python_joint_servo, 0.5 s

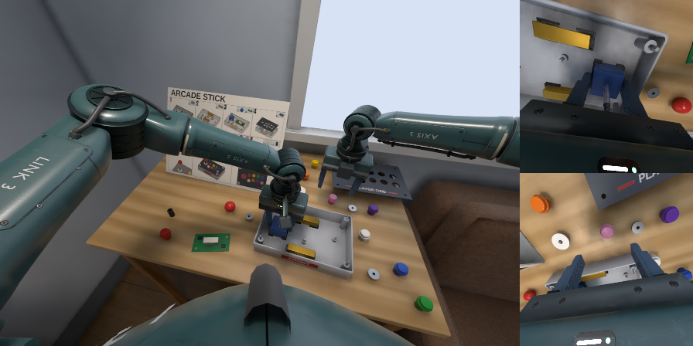R joints 94 42 -105 92 -88 77 70, 498 -209 92, 0 0 -100, -35 -94 0, 77. L joints 94 2 -115 87 -83 66 -113, 407 -46 38, -2 1 -100, 28 96 0, 49. Torso joints 362. Base. Camera 111 2 514, 72 2 -69, 3 -100 0
right.servo_j([1.632, 0.728, -1.837, 1.611, -1.533, 1.342, 1.225])
right.gripper.move(0.077)
left.servo_j([1.642, 0.032, -2.013, 1.527, -1.450, 1.148, -1.979])
left.gripper.move(0.049)
torso.move(0.362)
base.move(0.000, 0.000, 0.000)

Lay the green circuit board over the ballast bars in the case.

right.servo_j([1.631, 0.728, -1.837, 1.612, -1.534, 1.341, 1.226])
left.servo_j([1.682, 0.045, -1.985, 1.551, -1.419, 1.178, -1.979])
left.gripper.move(0.054)
torso.move(0.363)
